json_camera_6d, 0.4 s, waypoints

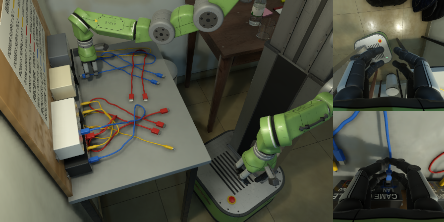R -336 -168 1167, -7 67 74, 38 71 -60, 0, tips 20 -2 145, 18 7 146, -18 12 146, -18 -11 144. L 270 207 850, -1 63 78, -98 15 -13, 20, tips 18 18 147, 18 -18 147, -18 -18 147, -18 18 147. Base. Camera 841, 0 -63 -78
{"right": {"position": [-0.336, -0.168, 1.167], "rotation": [0.923, -0.235, 0.305, 0.378, 0.706, -0.599], "gripper": 0.000, "thumb": [0.020, -0.002, 0.145], "index": [0.018, 0.007, 0.146], "middle": [-0.018, 0.012, 0.146], "ring": [-0.018, -0.011, 0.144]}, "left": {"position": [0.270, 0.207, 0.850], "rotation": [0.204, 0.765, -0.611, -0.979, 0.154, -0.134], "gripper": 0.020, "thumb": [0.018, 0.018, 0.147], "index": [0.018, -0.018, 0.147], "middle": [-0.018, -0.018, 0.147], "ring": [-0.018, 0.018, 0.147]}, "base": [0.000, 0.000, 0.000]}

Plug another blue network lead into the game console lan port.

{"right": {"position": [-0.347, -0.166, 1.165], "rotation": [0.928, -0.224, 0.299, 0.365, 0.714, -0.598], "gripper": 0.001, "thumb": [0.019, 0.038, 0.110], "index": [0.018, -0.045, 0.092], "middle": [-0.018, -0.040, 0.096], "ring": [-0.018, 0.039, 0.098]}, "left": {"position": [0.270, 0.207, 0.850], "rotation": [0.204, 0.765, -0.611, -0.979, 0.154, -0.135], "gripper": 0.020, "thumb": [0.018, 0.017, 0.147], "index": [0.018, -0.018, 0.147], "middle": [-0.018, -0.017, 0.147], "ring": [-0.018, 0.018, 0.147]}, "base": [0.000, 0.000, 0.000]}
